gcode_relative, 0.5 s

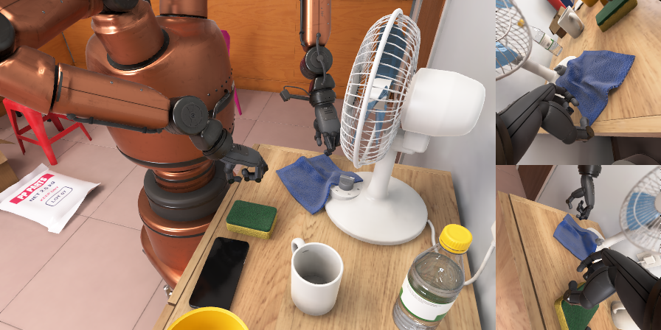R 347 -278 61, 0 -1 -100, 88 47 0, 12, tips 14 22 90, 15 56 92, 5 36 62, -8 34 55. L 482 -79 29, 1 1 -100, -54 84 0, 15, tips 14 -20 91, 14 -59 92, 5 -37 62, -8 -34 55. Camera 548 -778 543, -28 72 -63, 95 32 -6

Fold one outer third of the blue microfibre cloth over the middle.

T2 G91 G1 X-0.2 Y-0.1 Z-1.4 A0.0 B-0.1 C-6.1 S15.5
